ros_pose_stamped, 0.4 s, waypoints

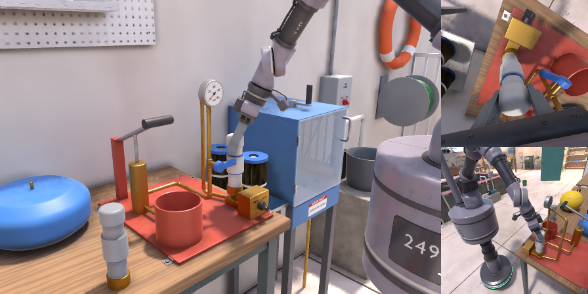R 75 -566 187, 25 -32 -91, 79 61 0, 49. Camera 774 140 499, -65 -70 -30, -73 68 0
pose: {position: {x: 0.0746, y: -0.5661, z: 0.1868}, orientation: {x: 0.431, y: 0.878, z: -0.092, w: 0.185}}
gripper: {position: 0.0491}

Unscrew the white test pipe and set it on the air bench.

pose: {position: {x: 0.0763, y: -0.5641, z: 0.1872}, orientation: {x: 0.287, y: 0.935, z: -0.062, w: 0.199}}
gripper: {position: 0.0391}
